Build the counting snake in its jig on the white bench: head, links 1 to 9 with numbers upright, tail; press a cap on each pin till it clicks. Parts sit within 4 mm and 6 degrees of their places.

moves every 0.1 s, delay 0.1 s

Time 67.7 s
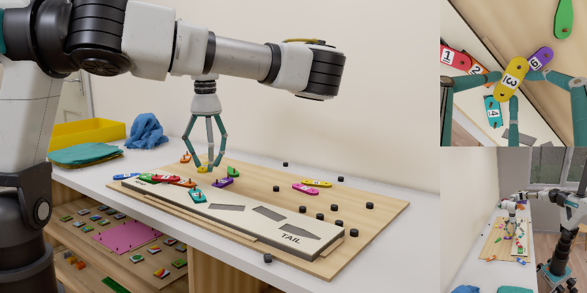C515 R491580504500600500596499473042t500473699i523514699m476514700e545511435

R477504473500457500500
R481505477500463500500
R486505483499474501500
R491503489499484501500
R495502495
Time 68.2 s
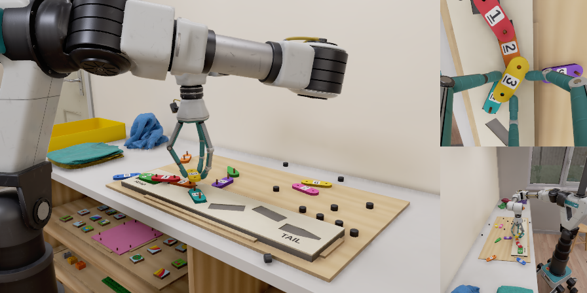C515 R483582495501600500597500524042t500473699i523514699m476514700e545510433

hold
hold
hold
R499500498500500499500
R499501497500500498500
R499503497
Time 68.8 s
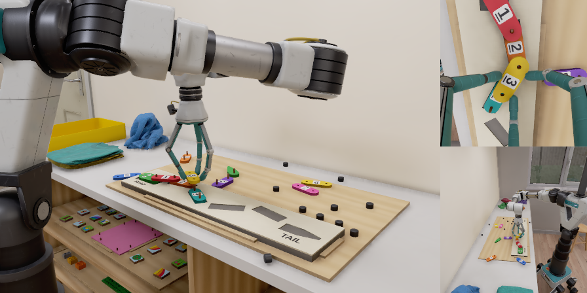C515 R482583494500600499596500528042t500473699i523514699m476514700e545511433

R499504498
R499506499
R499507500
R499508500
R499508499
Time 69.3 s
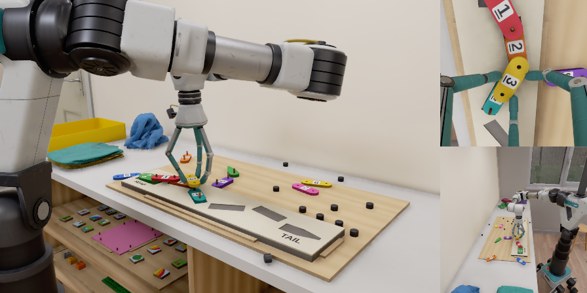C515 R482585494502600499596499528042t500473699i523514699m476514700e545512433

R499509499
R499509499
hold
hold
hold
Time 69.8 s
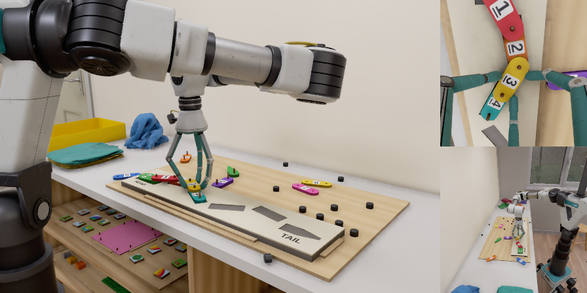C515 R483589494502600499596499528042t500473699i523514699m476514700e545513433

hold
R498500499t500501500i499499500m501499500
R498501499t500499500i500499500m500500501
Ri501500500m499500500
R499500499t500498500i502501500m498501500
Rt500498500i503501500m497501499
R499497500t500497500i503501500m497501500
R499490500500501500500t500492500i508504500m493504500
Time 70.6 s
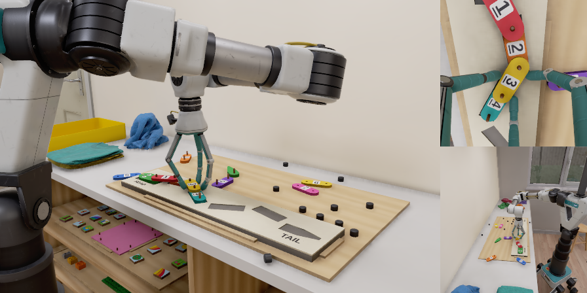C515 R482589493502600499596499528046t500470699i525515699m474515700e545513433

R501483502500504500500t500487500i512507500m489506500
R506476506500510500500t500484500i515508500m486508500
R512473510500518500500t500488500
R520479517500528500500i506503500
R526487522501536500500
